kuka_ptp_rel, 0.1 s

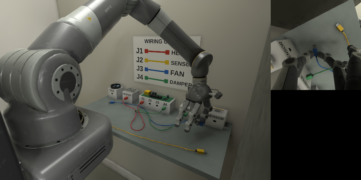R joints -9 55 -42 94 -130 -55 3, 590 -243 71, -7 -13 -99, -84 55 -1, 9, tips 0 -18 175, 30 107 170, 0 14 177, -30 107 170. Torso joints 874. Base. Camera -107 -310 467, 81 48 -35, 50 -87 -2

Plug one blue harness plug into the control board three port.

PTP_REL {A1 -2.46, A2 -1.58, A3 0.25, A4 2.47, A5 -1.93, A6 3.11, A7 -5.36}
GRIP(0.0)
SET_index({index_x 0.0, index_y -2.9, index_z 1.6})
SET_ring({ring_x 0.0, ring_y -3.9, ring_z 1.6})
